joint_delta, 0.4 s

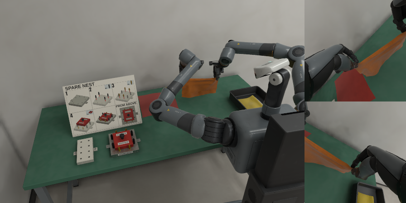R joints 118 47 -103 79 -88 66 -114, 635 -23 996, -1 0 -100, 99 -16 -1, 0, tips 15 37 122, 24 50 123, 6 45 64, -14 43 56. L joints 65 58 -38 104 63 -88 43, 646 177 1013, -2 1 -100, -99 14 2, 0, tips 17 -53 121, 25 -65 124, 6 -46 64, -14 -43 56. Torso joints 521. Base. Camera -635 560 1778, 81 -10 -58, -16 -99 -6

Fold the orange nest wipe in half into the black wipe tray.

R550484492554512577646500t502509497i499492496m500500500r500500500 L485524538502570516390500t501493497i499509497m500501499r500500500 B500500500
